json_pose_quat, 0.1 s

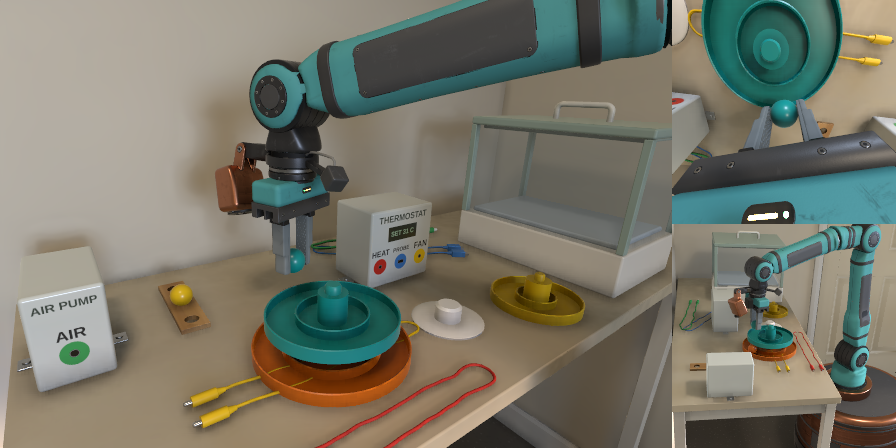R 588 266 120, 0 0 -100, -38 92 0, 34. Camera 107 513 349, 79 -53 -31, -55 -84 3
{"arm": {"position": [0.588, 0.266, 0.120], "rotation": [0.000, -0.196, 0.981, 0.000], "gripper": 0.034}}

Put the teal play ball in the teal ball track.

{"arm": {"position": [0.588, 0.267, 0.100], "gripper": 0.029}}
